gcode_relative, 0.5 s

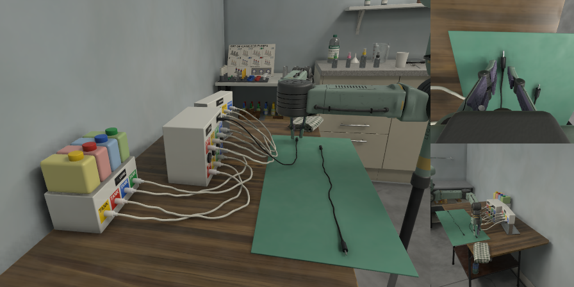R 406 -485 793, -4 -10 -99, -95 32 0, 22. Base. Camera 857 640 1229, -8 -92 -37, -99 10 -4

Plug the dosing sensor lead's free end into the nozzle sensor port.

G91 G1 X0.2 Y2.6 Z-15.4
